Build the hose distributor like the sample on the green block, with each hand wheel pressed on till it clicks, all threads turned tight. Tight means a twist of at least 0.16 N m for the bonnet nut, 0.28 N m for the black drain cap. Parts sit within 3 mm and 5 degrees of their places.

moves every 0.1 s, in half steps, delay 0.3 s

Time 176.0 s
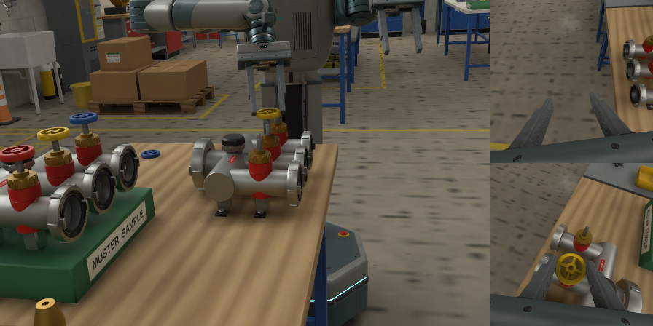C520 R505579557502580440400500497056e428523636 L593554594497579439400500504070e675502664

R497504503500498500500
R495512504
R495518504
R497520503
R499518503
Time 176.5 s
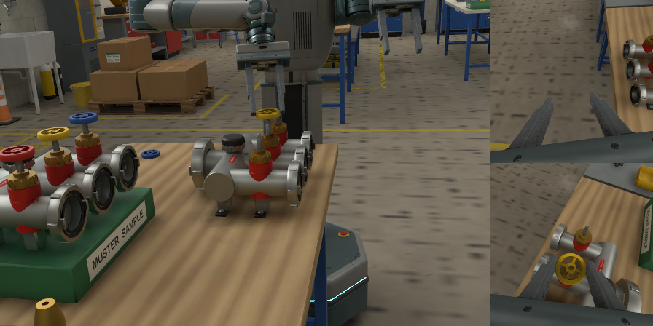C520 R504580557502580440400500497056e427523636 L593555594497579439400500504070e675502664

R499516503
hold
hold
hold
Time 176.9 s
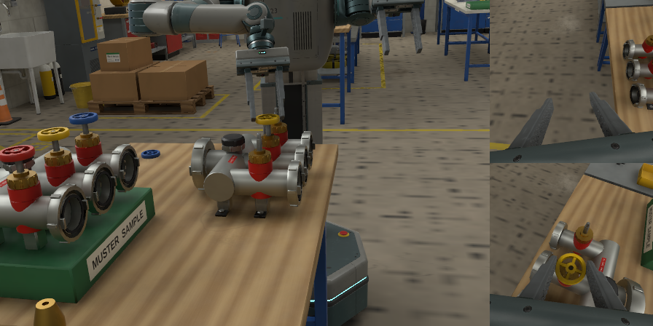C520 R504583557502580440400500496056e427525636 L593555594497579439400500504070e675502664

R498510501
R497518499
R497526497
R497532497
R497534497
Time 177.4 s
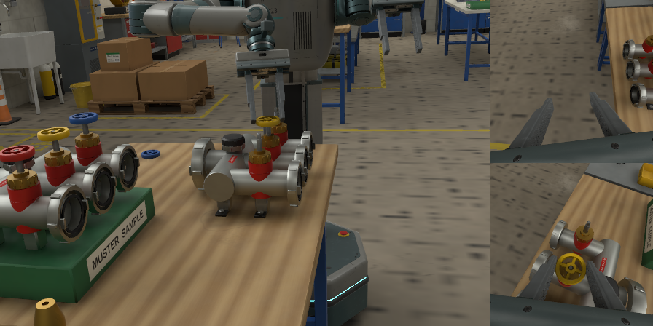C520 R504584557502580440400500496056e427526636 L593554594497579439400500504070e675502664

hold
hold
hold
hold
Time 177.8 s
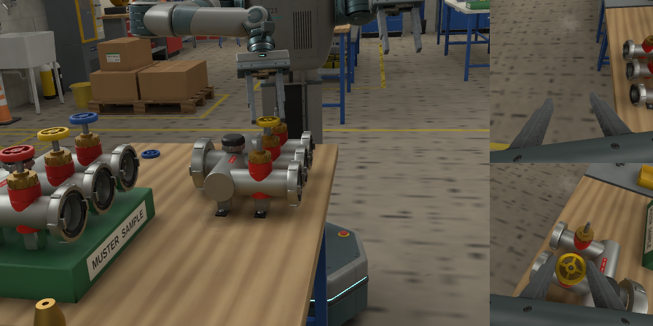C520 R504584557502579438400500496056e427527636 L593554595497579439400500504070e675502664

R496520500
R496508501
R495498504
R496490506
R496488506
hold
